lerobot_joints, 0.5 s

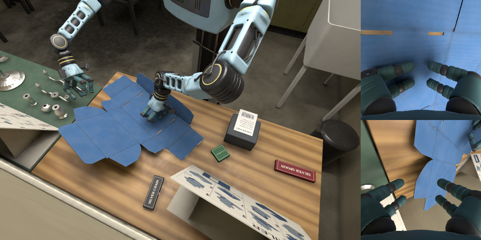R joints 37 47 -51 75 101 -56 -111, 544 -200 112, 22 66 -71, -45 72 53, 57, tips 19 -37 119, 19 37 119, -19 37 119, -19 -37 119. L joints 68 19 -124 102 29 -62 -66, 382 46 3, 40 -4 -92, 92 3 40, 20, tips 19 18 109, 19 -18 108, -19 -19 109, -19 18 109. Torso joints 788. Base. Camera 662 478 776, -40 -37 -84, -69 73 0
{"right_j1.pos": 37.3, "right_j2.pos": 46.8, "right_j3.pos": -50.6, "right_j4.pos": 75.3, "right_j5.pos": 100.6, "right_j6.pos": -55.6, "right_j7.pos": -110.6, "right_grip.pos": 51, "right_thumb_x.pos": 18.9, "right_thumb_y.pos": -37.0, "right_thumb_z.pos": 119.0, "right_index_x.pos": 18.6, "right_index_y.pos": 36.6, "right_index_z.pos": 118.8, "right_middle_x.pos": -18.6, "right_middle_y.pos": 36.9, "right_middle_z.pos": 119.2, "right_ring_x.pos": -18.6, "right_ring_y.pos": -37.0, "right_ring_z.pos": 118.8, "left_j1.pos": 67.8, "left_j2.pos": 19.2, "left_j3.pos": -124.0, "left_j4.pos": 101.8, "left_j5.pos": 28.7, "left_j6.pos": -62.3, "left_j7.pos": -65.7, "left_grip.pos": 18, "left_thumb_x.pos": 18.5, "left_thumb_y.pos": 18.3, "left_thumb_z.pos": 109.2, "left_index_x.pos": 18.6, "left_index_y.pos": -17.5, "left_index_z.pos": 108.5, "left_middle_x.pos": -18.6, "left_middle_y.pos": -18.9, "left_middle_z.pos": 109.5, "left_ring_x.pos": -18.6, "left_ring_y.pos": 18.4, "left_ring_z.pos": 108.7, "t1.pos": 788.1, "forward.pos": 0.0, "left.pos": 0.0, "turn_left.pos": 0.0}

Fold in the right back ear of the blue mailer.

{"right_j1.pos": 47.0, "right_j2.pos": 44.5, "right_j3.pos": -61.4, "right_j4.pos": 72.6, "right_j5.pos": 83.6, "right_j6.pos": -73.8, "right_j7.pos": -134.4, "right_grip.pos": 51, "right_thumb_x.pos": 18.0, "right_thumb_y.pos": -36.2, "right_thumb_z.pos": 118.3, "right_index_x.pos": 18.6, "right_index_y.pos": 36.2, "right_index_z.pos": 119.3, "right_middle_x.pos": -18.6, "right_middle_y.pos": 36.8, "right_middle_z.pos": 119.3, "right_ring_x.pos": -18.6, "right_ring_y.pos": -37.4, "right_ring_z.pos": 119.0, "left_j1.pos": 66.7, "left_j2.pos": 19.1, "left_j3.pos": -124.4, "left_j4.pos": 101.1, "left_j5.pos": 26.9, "left_j6.pos": -61.9, "left_j7.pos": -64.5, "left_grip.pos": 35, "left_thumb_x.pos": 18.5, "left_thumb_y.pos": 18.5, "left_thumb_z.pos": 109.3, "left_index_x.pos": 18.6, "left_index_y.pos": -42.4, "left_index_z.pos": 117.5, "left_middle_x.pos": -18.6, "left_middle_y.pos": -22.8, "left_middle_z.pos": 111.5, "left_ring_x.pos": -18.6, "left_ring_y.pos": 18.7, "left_ring_z.pos": 108.9, "t1.pos": 787.3, "forward.pos": 0.1, "left.pos": 0.0, "turn_left.pos": 0.0}
